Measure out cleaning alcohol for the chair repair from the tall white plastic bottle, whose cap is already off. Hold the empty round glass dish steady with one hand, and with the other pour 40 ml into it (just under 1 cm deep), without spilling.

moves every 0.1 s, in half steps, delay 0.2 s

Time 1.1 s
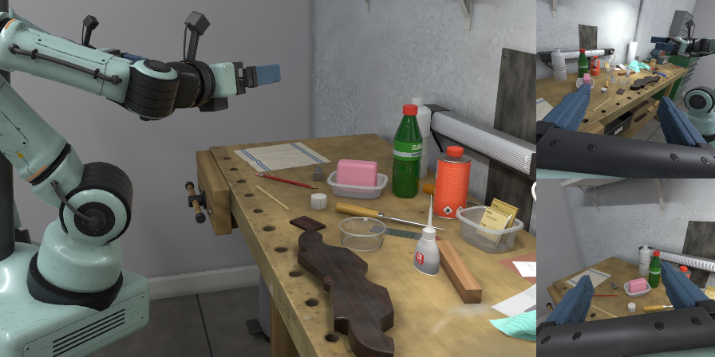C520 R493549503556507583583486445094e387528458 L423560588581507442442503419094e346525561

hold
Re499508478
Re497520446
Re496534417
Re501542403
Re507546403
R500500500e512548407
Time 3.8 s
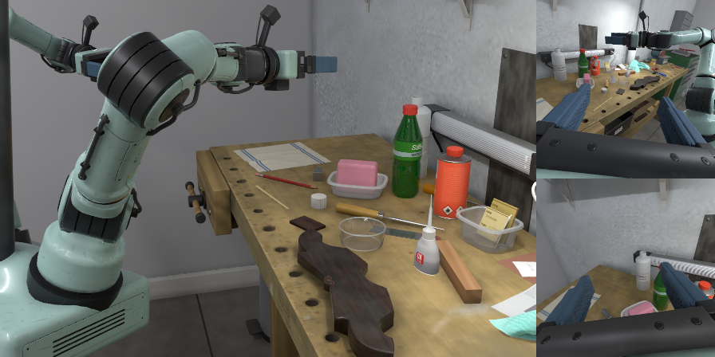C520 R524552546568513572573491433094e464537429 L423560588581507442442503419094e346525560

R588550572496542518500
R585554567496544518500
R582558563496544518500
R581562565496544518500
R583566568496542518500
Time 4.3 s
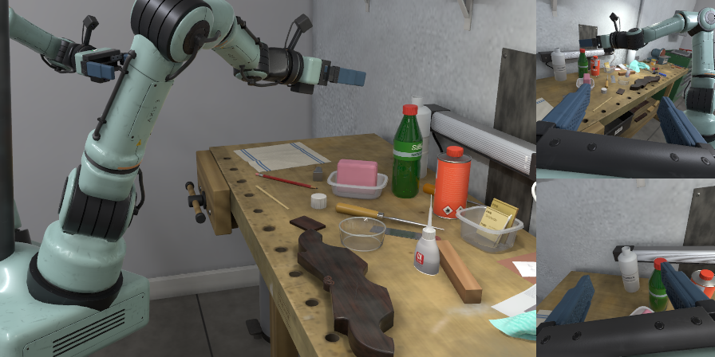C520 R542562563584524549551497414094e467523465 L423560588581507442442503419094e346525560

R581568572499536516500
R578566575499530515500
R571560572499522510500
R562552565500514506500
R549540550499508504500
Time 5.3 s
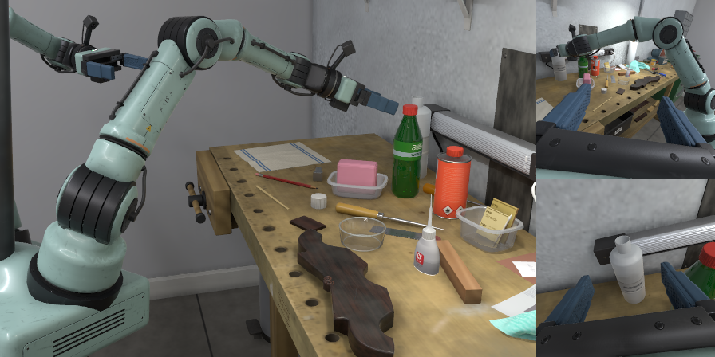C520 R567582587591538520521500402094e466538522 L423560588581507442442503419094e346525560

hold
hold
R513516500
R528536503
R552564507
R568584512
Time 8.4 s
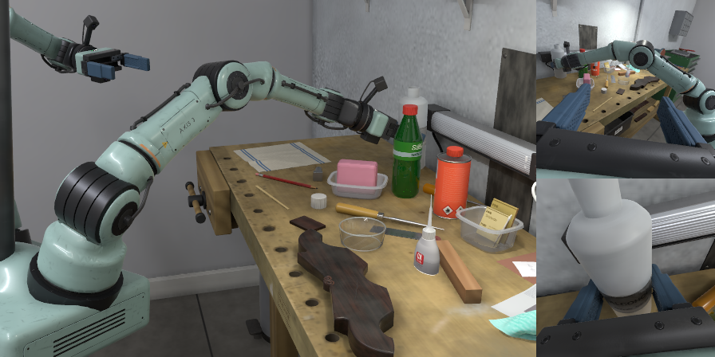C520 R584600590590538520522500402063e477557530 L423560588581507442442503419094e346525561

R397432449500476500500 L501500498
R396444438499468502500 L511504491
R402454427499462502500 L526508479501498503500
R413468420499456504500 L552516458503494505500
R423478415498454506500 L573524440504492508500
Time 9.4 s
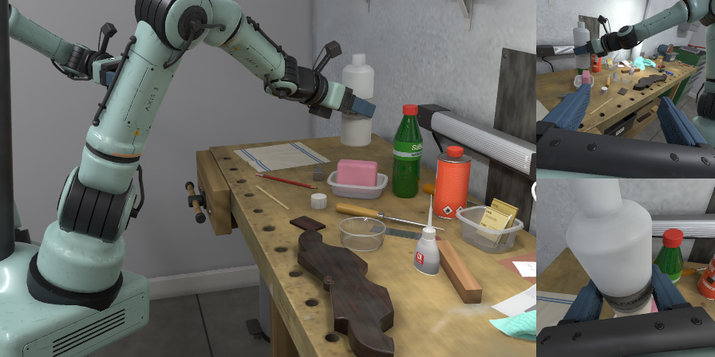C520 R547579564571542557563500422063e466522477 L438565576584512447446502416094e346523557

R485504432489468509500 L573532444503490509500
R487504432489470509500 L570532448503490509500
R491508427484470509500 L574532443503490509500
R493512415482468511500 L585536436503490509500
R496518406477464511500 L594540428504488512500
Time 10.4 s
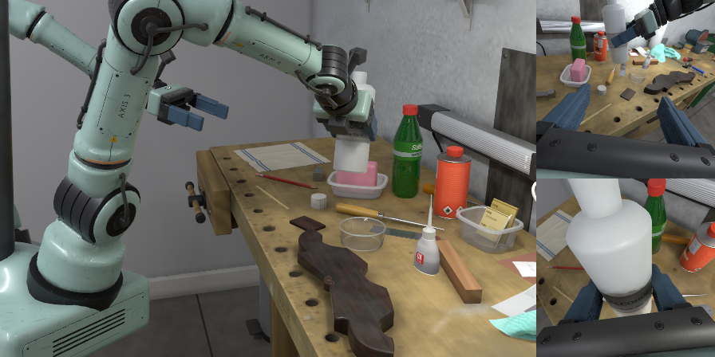C520 R541583529529565570593500462063e460520460 L475580548588527461459499409094e360524561

R509524385468464506500 L599536417503490511500
R510524383466466506500 L599536417503490511500
R510524381465468503500 L601536418503490509500
R510526381463470502500 L601536418503488509500
R510526381462472500500 L601534418505488510500e606506386
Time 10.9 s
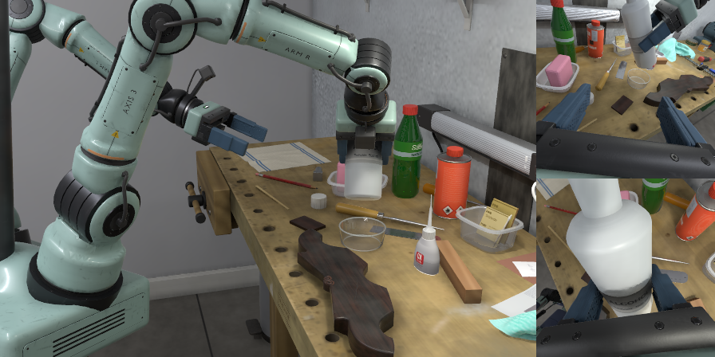C520 R542588506507581558599500487063e466522468 L496588530588535468466498406094e381528560

R509526385460474499500 L601534418505488510500e601512367
R507526391459480497500 L603534420506488508500e594522358
R505526405459486497500 L601536424504488508500e586534362
R502524425461492497500 L595536431503486509500e577544376
R503520448467496497500 L582534443503486509500e564548397
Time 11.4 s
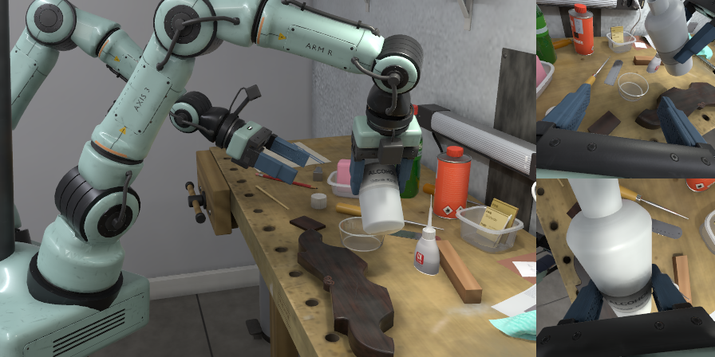C520 R544594481498594535600500507063e473525475 L517596513587542475473498404094e403530538

R503516467475498498500 L565530458504488508500e549546424
R503512480482498496500 L546526477504490506500e534538448
R499506489490500499500 L529516489503494505500e521526469
R499502496494500498500 L514508496501496503500e511514485
hold
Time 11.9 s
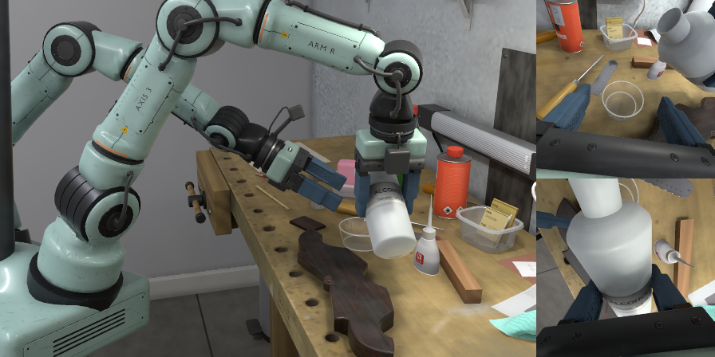C520 R544598470498599513599500511063e473526475 L532604501586549484482500402094e416540518

hold
hold
hold
R501502498494500500500 L507508498
R500506494485500499500 L516518497
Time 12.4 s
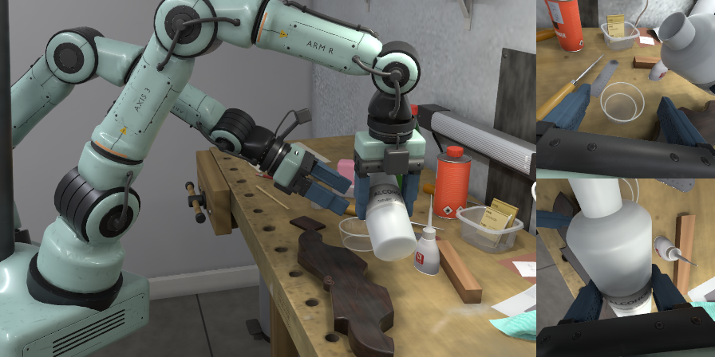C520 R544599469499599510599500511063e473525475 L534605500585550485483500401094e418541517

R501512490475500498500 L527534496
R504516487468500496500 L534544494
R504518489466500495500 L535548495
R504516489466500495500 L534546494
R503512492470500496500 L529540495
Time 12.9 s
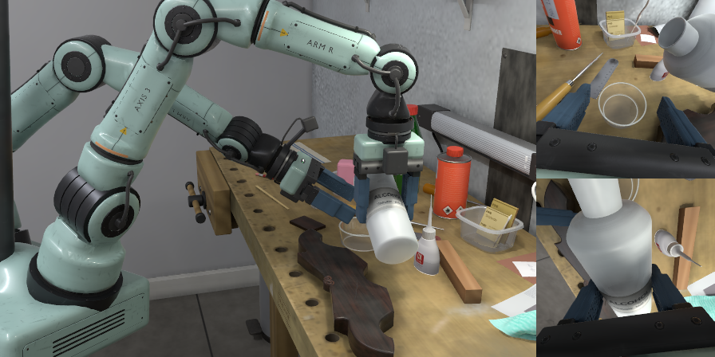C520 R545601468500600499599500511063e472525475 L538609500585550485483500401094e421546516

R502508494475500498500 L522534497
R501506498484500499500 L516522497
R498504499490500499500 L511514497
R498502499
L502504501
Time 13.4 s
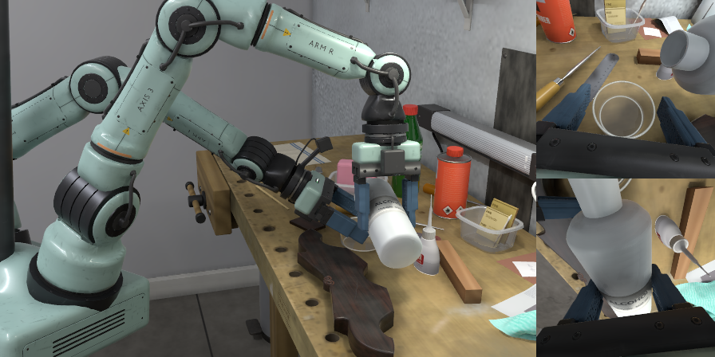C520 R545603466502598478599500511063e472525478 L544618499585550486483500401094e427555515

hold
L499500502500500500484
L500500500
hold
hold
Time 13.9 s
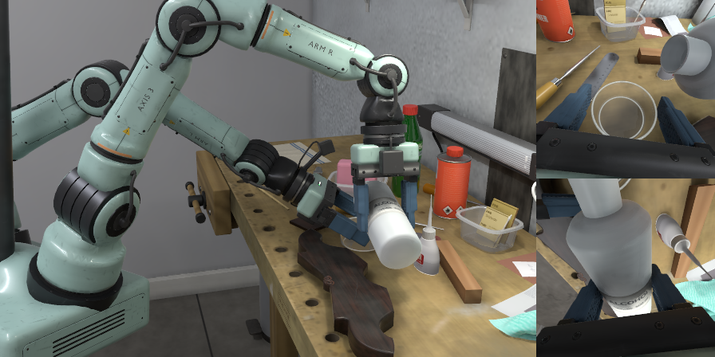C520 R545604466503597476599500511063e472525478 L544619499585550485483500401083e428556515

L500500500500500500494
hold
hold
hold
hold
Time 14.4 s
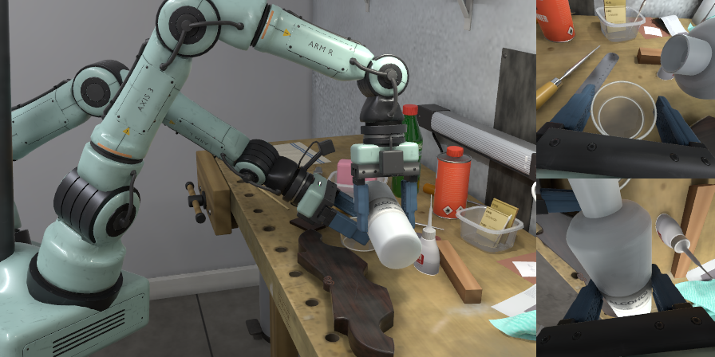C520 R545604466503597476599500511063e472525478 L544619499585550485483500401083e428556515

hold
hold
R500500500494500498500
R500502500490500499500
R500502500486500497500
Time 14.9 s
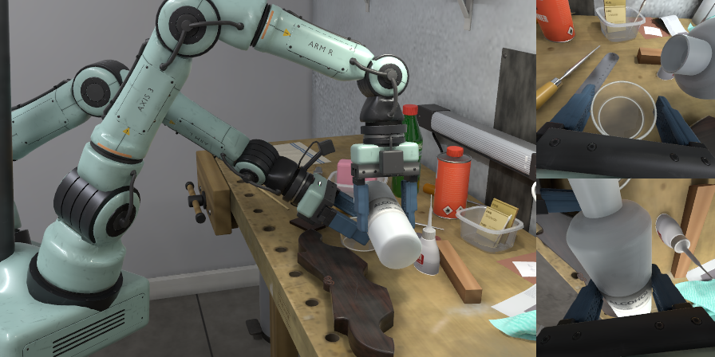C520 R545604466503597476599500511063e472525478 L544619499585550485483500401083e428556515

R500502500485500499500
R500500500486500497500
R500498500487500500500
R500496500490500499500
R500494500492500499500
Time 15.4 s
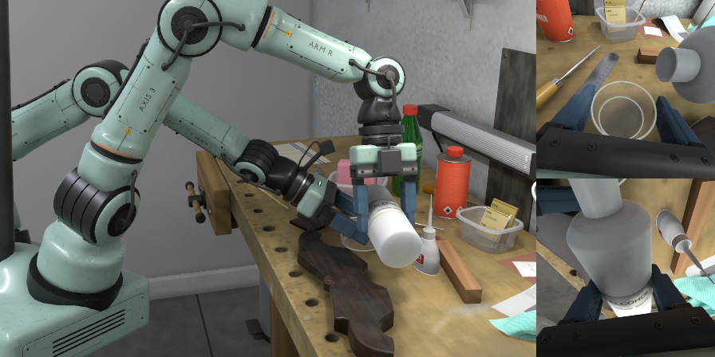C520 R545604466504595468599500511063e472525479 L544619499585550485483500401083e428556515

hold
hold
R500498500498500499500
hold
hold
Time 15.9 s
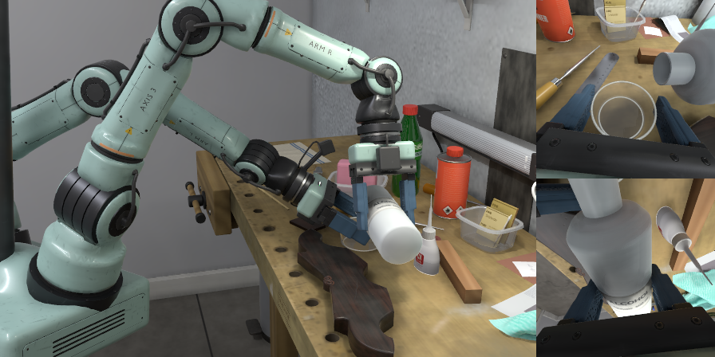C520 R545604466504593463599500511063e472525480 L544619499585550485483500401083e428556515

hold
hold
hold
hold
hold
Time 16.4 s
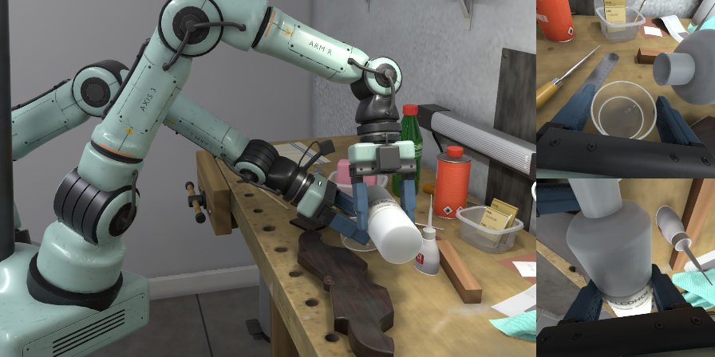C520 R545604466504593462599500511063e472525480 L544619499585550485483500401083e428556515

hold
hold
hold
R500496500496500501500
R500494500492500499500
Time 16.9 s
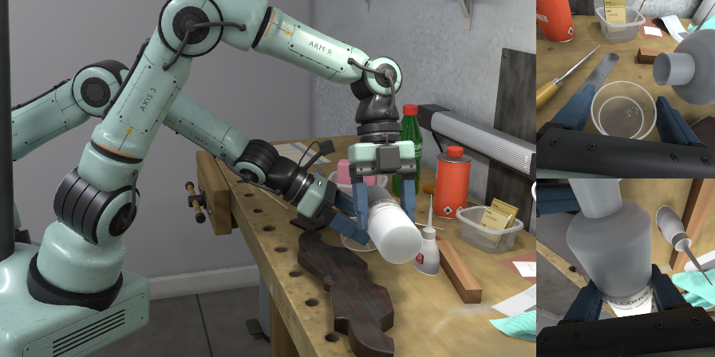C520 R545604466504593462599500511063e472525480 L544619499585550485483500401083e428556515

R500492500490500499500
R500492500490500499500
R500494500
hold
hold
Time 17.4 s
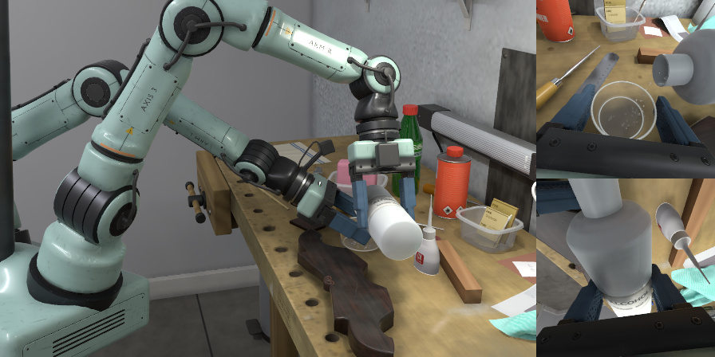C520 R545603466505591458599500511063e472525481 L544619499585550485483500401083e428556515

hold
hold
hold
hold
hold
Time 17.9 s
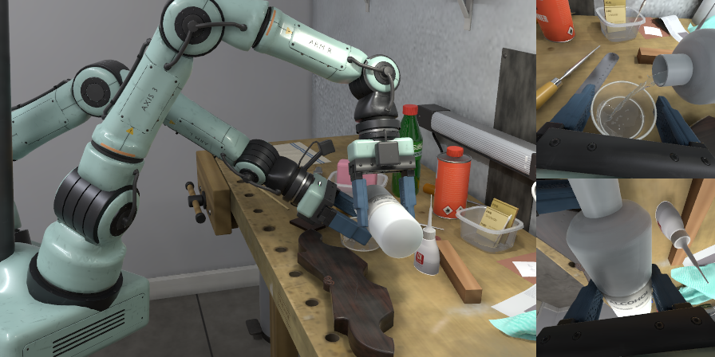C520 R545602466505590457599500511063e472525481 L544619499585550485483500401083e428556515

hold
hold
hold
R499496502498500499500
R499494502496500499500
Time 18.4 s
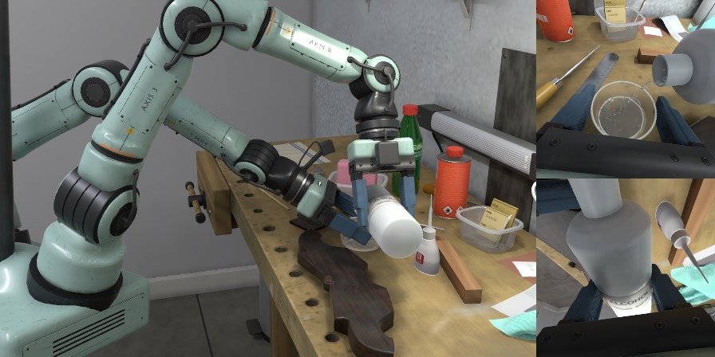C520 R545602466505590457599500511063e472525481 L544619499585550485483500401083e428556515

R499494502
R500494500496500501500
hold
hold
hold
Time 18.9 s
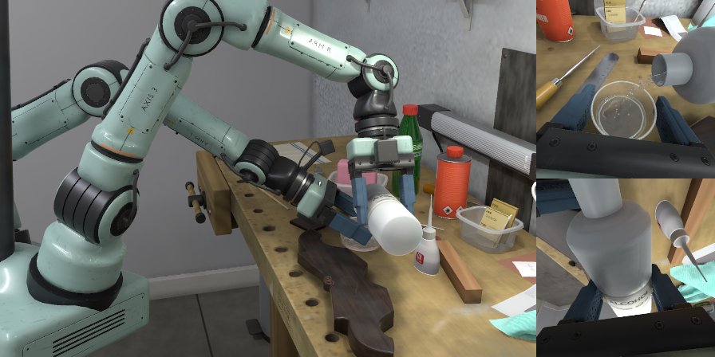C520 R545602466505589455599500511063e472525481 L544619499585550485483500401083e428556515

R500500500
hold
hold
hold
hold
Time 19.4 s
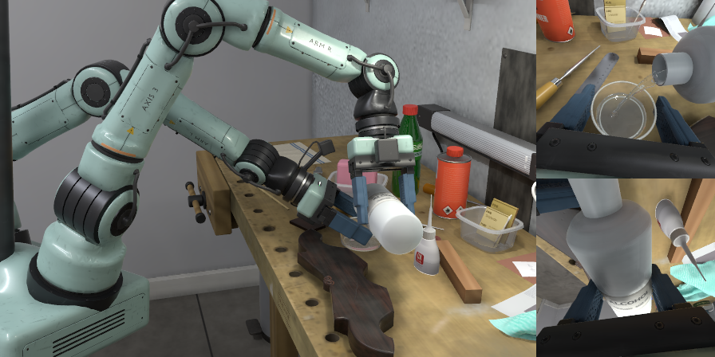C520 R545601466505589454599500511063e472525482 L544619499585550485483500401083e428556515

hold
hold
hold
hold
hold
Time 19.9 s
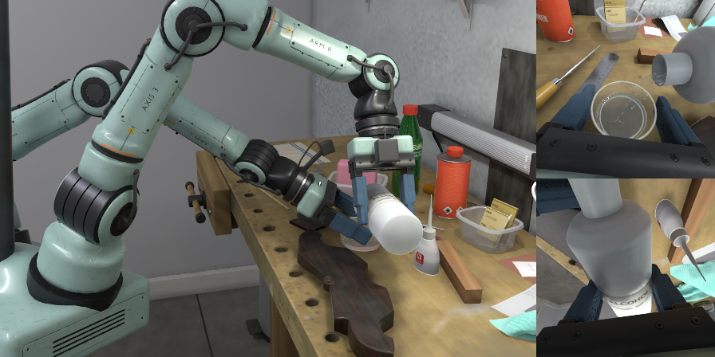C520 R545601466505589454599500511063e472525482 L544619499585550485483500401083e428556515

hold
hold
hold
hold
hold
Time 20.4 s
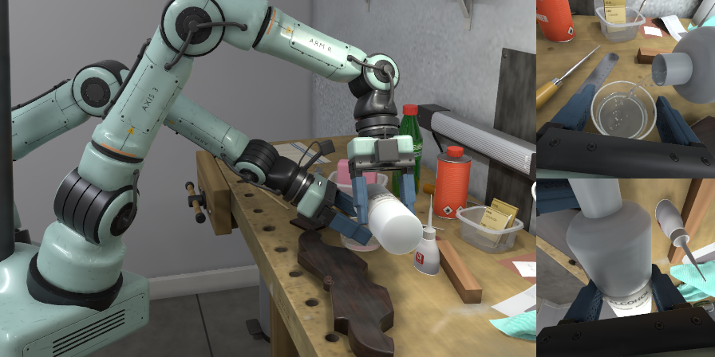C520 R545601466505589454599500511063e472525482 L544619499585550485483500401083e428556515

hold
hold
hold
hold
R500508500508500501500
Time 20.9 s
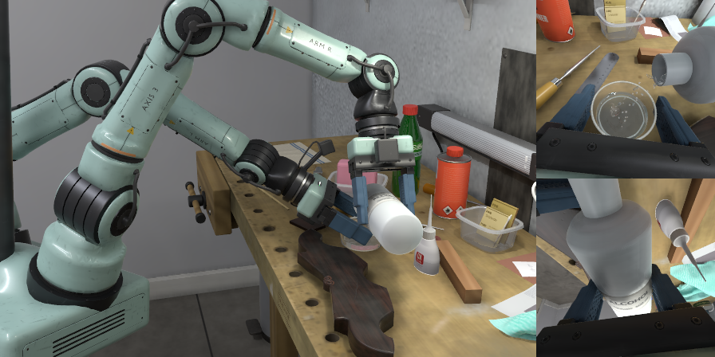C520 R545601466505589454599500511063e472525482 L544619499585550485483500401083e428556515

R500514500518500502500
R501516498533500503500
R500508500543500504500
R499496502547500505500
R498486506549500506500
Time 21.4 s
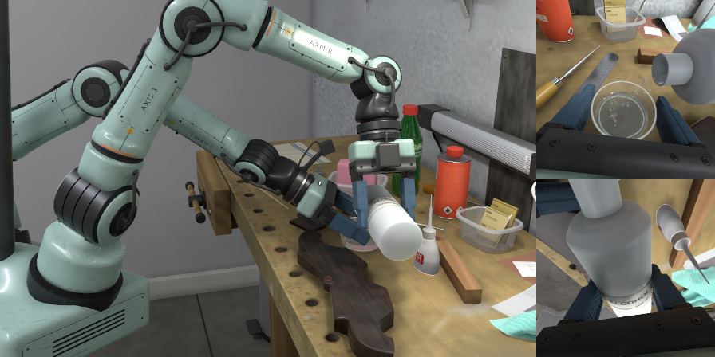C520 R545603466504592462599500511063e472525480 L544619499585550485483500401083e428556515

R499480510549500506500
R499478515547500505500
R499478515539500504500
R500482513530500504500
R500488506518500502500
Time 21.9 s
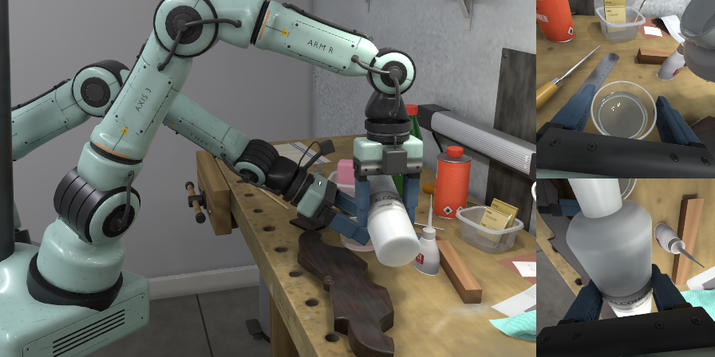C520 R545601467500600496599500511063e472525476 L544619499585550485483500401083e428556515

hold
hold
hold
hold
hold
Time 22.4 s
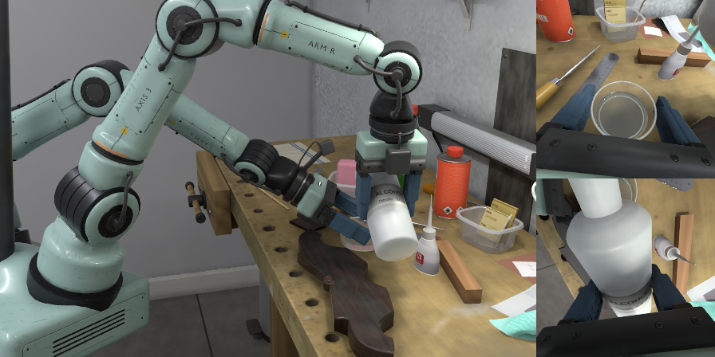C520 R545599469499599511599500511063e473526475 L544619499585550485483500401083e428556515

hold
hold
hold
hold
hold
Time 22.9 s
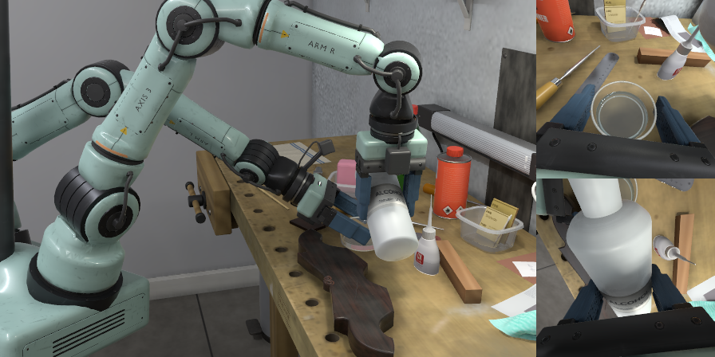C520 R545599469499599510599500511063e473526475 L544619499585550485483500401083e428556515

hold
hold
R500500500
hold
hold
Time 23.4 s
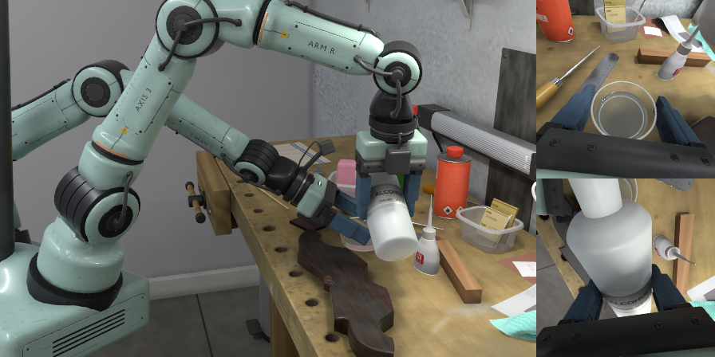C520 R545599469499599510599500511063e473526475 L544619499585550485483500401083e428556515

hold
hold
hold
hold
hold
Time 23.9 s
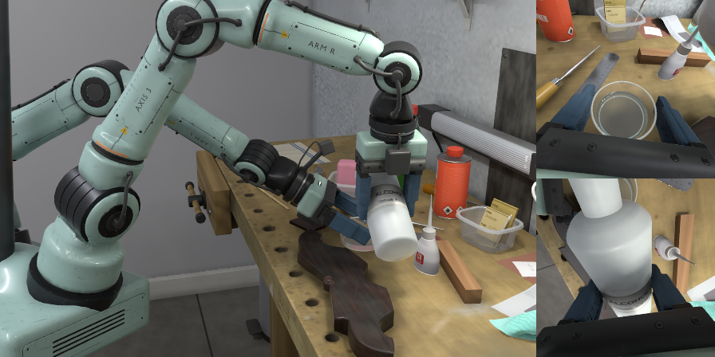C520 R545599469499599510599500511063e473526475 L544619499585550485483500401083e428556515

hold
hold
hold
L500500500500500500511
hold
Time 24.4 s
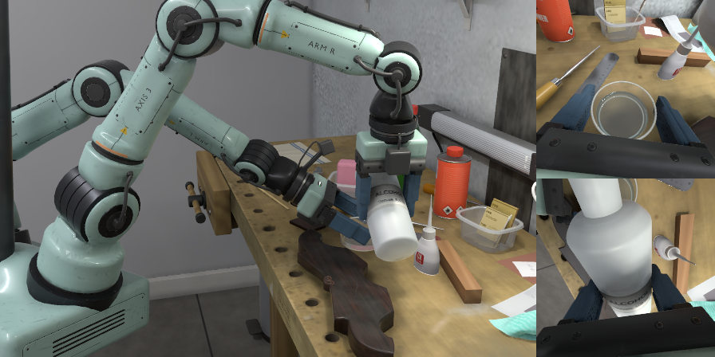C520 R545599469499599510599500511063e473526475 L544619499585550485483500401083e428556515

hold
hold
R499498502502500501500 L498496499
R498494506506500500500 L494490500
R499486516515500501500 L485478501
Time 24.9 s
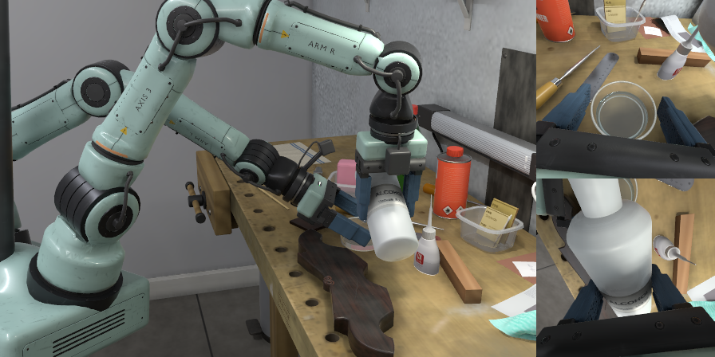C520 R545599469499599510599500511063e473526475 L544619499585550485483500401094e428556515

R500474538527500503500 L471462505
R500466563535502503500 L458444507500498500500
R500460589540508505500 L442426514499496502500
R498458607541514503500 L430422527500490506500
R498458620541520503500 L417434552498484512500
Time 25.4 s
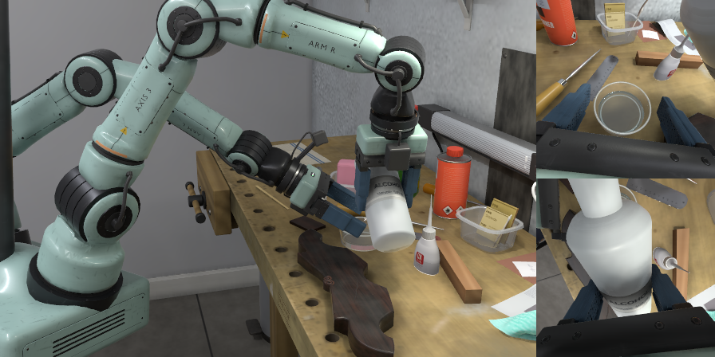C520 R545595474498597523599500510063e474526475 L540613499585550486483500401094e424550515

R495460627540524501500 L409454575497478514500
R497462628538528500500 L407470593497476514500
R497464630537530498500 L409480600497478514500
R496468625533532496500 L410484605498480512500
R497470623534532494500 L411486609498482512500
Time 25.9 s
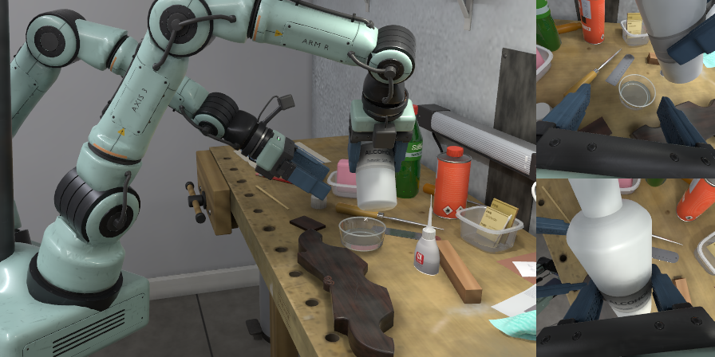C520 R545587499502586550600500496063e470524472 L524600511583555495495498400094e409533517

R496474619532534494500 L411486609498482512500
R497476615530534493500 L411486607498482512500
R498478613528536491500 L411488607498482512500
R501480610527536488500 L411488607498482512500
R504484607527536488500 L411486607496482511500
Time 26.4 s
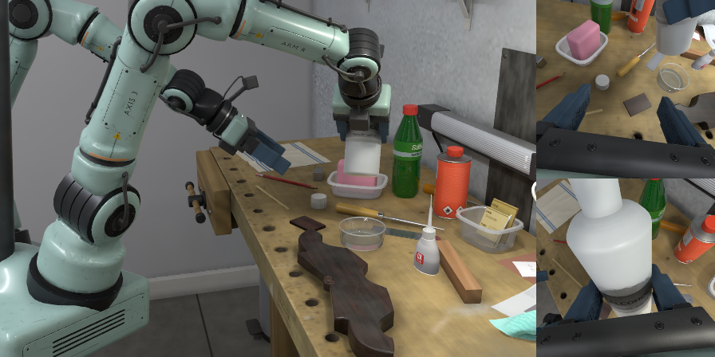C520 R544581525519572567596500473063e463521465 L505597533578562505509496400094e394523527

R507486604525538487500 L412484605496482511500
R509490600523538487500 L413482604498482512500
R509492592520538485500 L417482597499482510500
R511496575515532488500 L428484581499484510500
R511500561511528491500e523506527 L439488568497486508500
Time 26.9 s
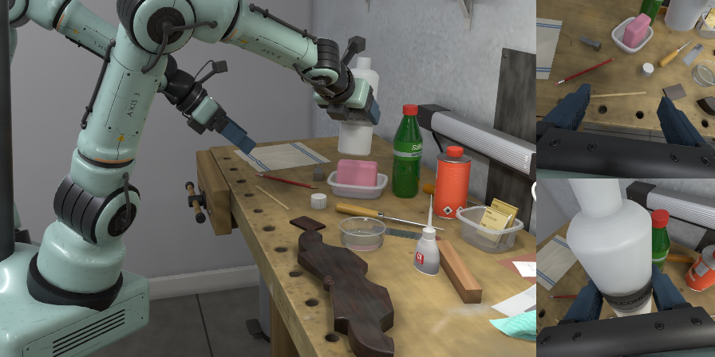C520 R545578547543556571586500448063e462521465 L487593556572568513522496403094e378519541

R513502551509524492500e525508527 L447488558497488508500
R516504558510528491500e519506551 L442486565499486508500
R523504571510534489500e503502592 L429480580499482510500
R530506582508540488500e485502632 L416476592498480512500
R539510585508542488500e474512660 L407474600496478513500
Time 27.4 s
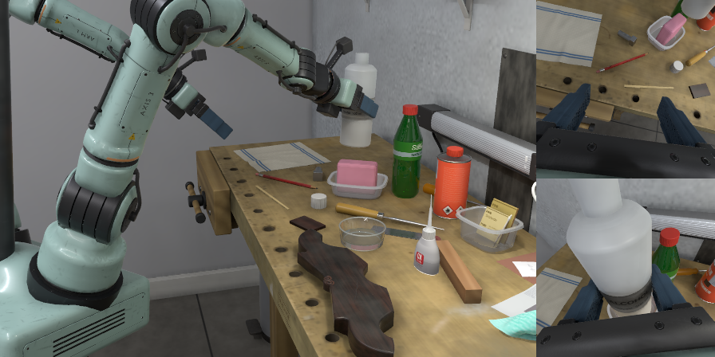C520 R548578561561546564572501431063e466522472 L473590571566573520532496406094e366518547

R549522582505544491500 L407474602497478514500
R563532576504546493500 L407476600497478514500
R574540569502544494500 L415478596498480512500
R582548563501540496500e497598659 L423484586497484509500
R587558555501534498500e534608619 L439488570497488508500
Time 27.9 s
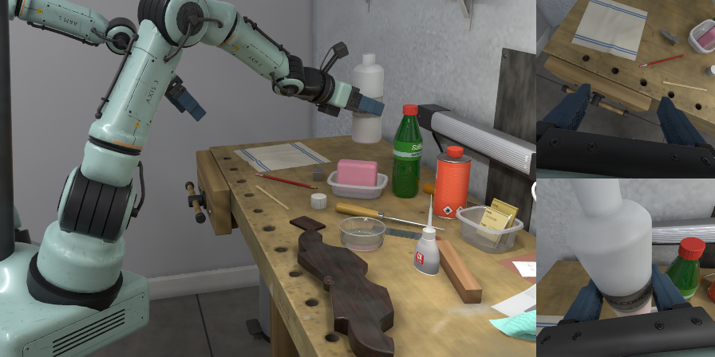C520 R557581577581539545548500412063e462525505 L455585591555578528547498412094e354519550

R593568544500530500500 L456492551500492506500
R593578531499522502500 L473496531501494504500
R585580522499514502500
R570576513
R551566506 L499500502
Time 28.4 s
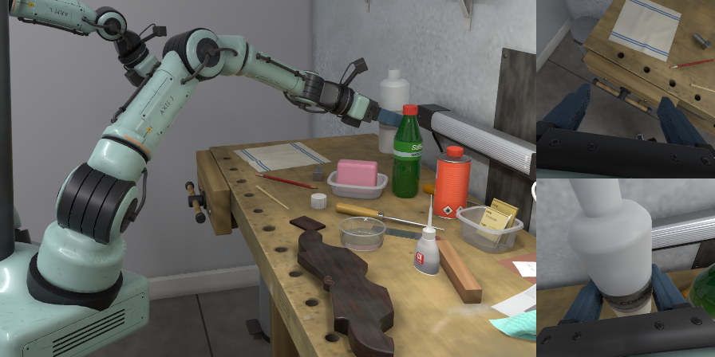C520 R576593588590537523524500403063e468547530 L442583606548582531554500416094e350520551

R533554503
R518540502500500500500
R508524501
R504512499
hold
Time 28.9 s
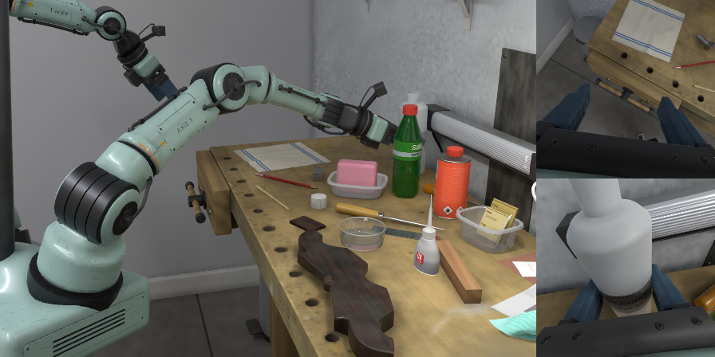C520 R586606590591538520522500402063e477562534 L442583607548582532555500417094e350520551

hold
hold
R500500500500500500531
hold
hold
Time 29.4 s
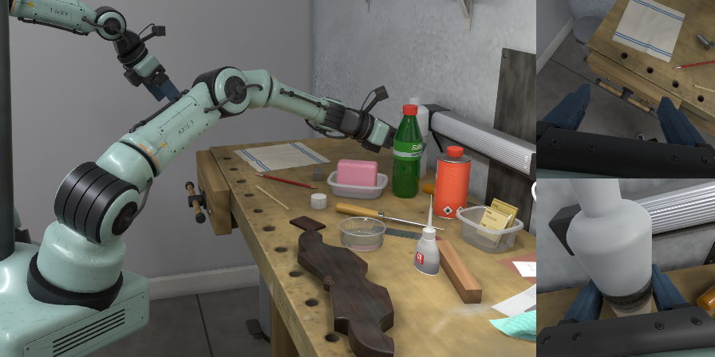C520 R587607590591538520521500402063e477563534 L442583607548582532555500417094e350520551

hold
R498500499
R492494497
R484482497
R468462494
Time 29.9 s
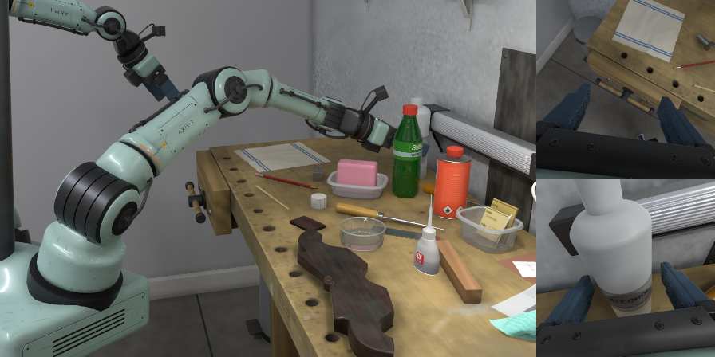C520 R586607590591538520521500402094e477563534 L442583607548582532555500417094e350520551

R451440490
R434420484
R422406480e437404466
R418402479
R420404482
